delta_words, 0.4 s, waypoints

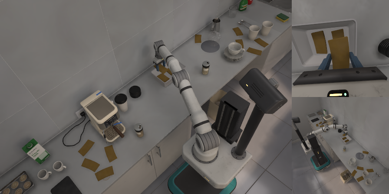R -28 1406 1339, -1 100 -1, -76 -1 -65, 58. Base. Camera 1534, -8 80 60, 99 11 0

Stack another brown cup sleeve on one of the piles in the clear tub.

R left 1 down 1 away 3 cw 1 close 10 B500500500
